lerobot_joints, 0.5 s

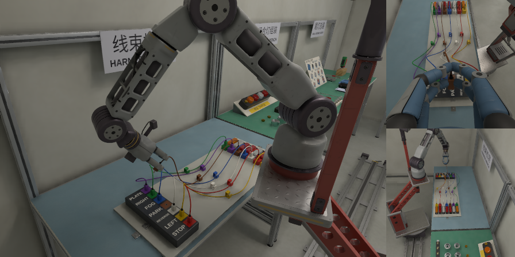R joints -34 44 100 -23 72 -111, 596 167 1051, -24 -61 -76, -93 36 0, 0, tips 19 -3 145, 18 6 147, -18 12 145, -18 -11 145. Torso joints 566. Base. Camera 236 792 1527, 33 -84 -44, -93 -38 3
{"j1.pos": -33.8, "j2.pos": 44.2, "j3.pos": 100.3, "j4.pos": -23.2, "j5.pos": 72.3, "j6.pos": -110.8, "grip.pos": 0, "thumb_x.pos": 18.6, "thumb_y.pos": -2.5, "thumb_z.pos": 145.4, "index_x.pos": 18.4, "index_y.pos": 5.7, "index_z.pos": 146.7, "middle_x.pos": -18.4, "middle_y.pos": 11.8, "middle_z.pos": 144.6, "ring_x.pos": -18.4, "ring_y.pos": -10.7, "ring_z.pos": 144.8, "t1.pos": 566.2, "forward.pos": 0.0, "left.pos": 0.0, "turn_left.pos": 0.0}

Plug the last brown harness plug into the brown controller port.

{"j1.pos": -38.7, "j2.pos": 72.9, "j3.pos": 76.8, "j4.pos": -29.3, "j5.pos": 98.6, "j6.pos": -105.5, "grip.pos": 0, "thumb_x.pos": 18.4, "thumb_y.pos": 37.5, "thumb_z.pos": 110.3, "index_x.pos": 18.4, "index_y.pos": -48.5, "index_z.pos": 87.1, "middle_x.pos": -18.4, "middle_y.pos": -40.0, "middle_z.pos": 96.8, "ring_x.pos": -18.4, "ring_y.pos": 41.2, "ring_z.pos": 95.9, "t1.pos": 566.1, "forward.pos": 0.0, "left.pos": 0.0, "turn_left.pos": 0.0}
